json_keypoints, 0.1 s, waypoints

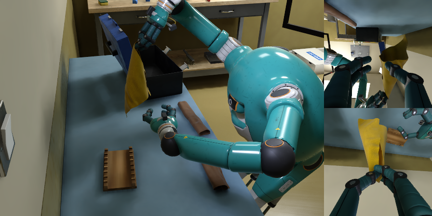R 524 -42 379, 60 15 -78, -24 97 0, 0, tips 0 -2 144, 12 -1 146, -12 3 148. L 486 67 169, -1 -100 -9, 100 -1 0, 30, tips 0 24 145, 12 -23 147, -12 -23 147. Base. Camera 688 1075 788, -18 -84 -51, -98 21 0
{"right": {"points": [451.7, -60.1, 473.5, 526.3, -51.9, 379.3, 521.5, -32.5, 379.4], "thumb": [0.0, -2.2, 144.4], "index": [11.5, -1.0, 145.9], "middle": [-11.5, 2.9, 147.9]}, "left": {"points": [486.8, 186.1, 180.4, 510.6, 66.4, 169.1, 460.6, 66.9, 169.0], "thumb": [0.0, 24.3, 145.4], "index": [11.5, -22.6, 146.8], "middle": [-11.5, -22.9, 146.7]}, "base": [0.0, 0.0, 0.000]}

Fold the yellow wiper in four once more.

{"right": {"points": [452.6, -64.2, 474.6, 526.6, -52.0, 380.3, 520.8, -32.9, 380.4], "thumb": [0.0, 17.1, 132.5], "index": [11.5, -15.3, 138.1], "middle": [-11.5, -16.5, 137.0]}, "left": {"points": [486.5, 180.9, 174.3, 510.2, 60.9, 166.6, 460.5, 61.4, 166.6], "thumb": [0.0, 24.2, 145.3], "index": [11.5, -23.3, 146.5], "middle": [-11.5, -23.2, 146.4]}, "base": [0.1, 0.3, 0.000]}
